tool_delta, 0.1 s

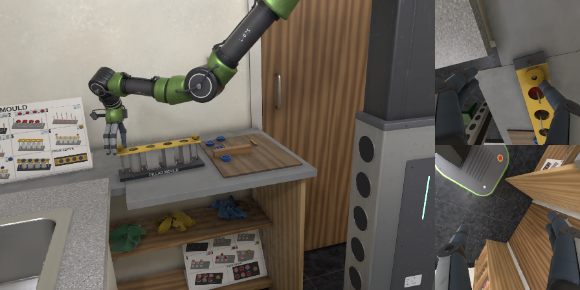R 558 480 1107, -20 95 23, -74 -30 61, 126, tips 0 -75 146, 12 74 147, -12 74 147. L -372 391 1148, -2 98 -18, 8 18 98, 102, tips 0 62 145, 12 -58 147, -12 -58 147. Base. Camera 1384, -2 33 94, 100 6 0

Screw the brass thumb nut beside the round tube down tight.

R500500500500500500500t500500500i500500500m500500500 L493476505500500500498t500498500i500500500m500500500 B500500500
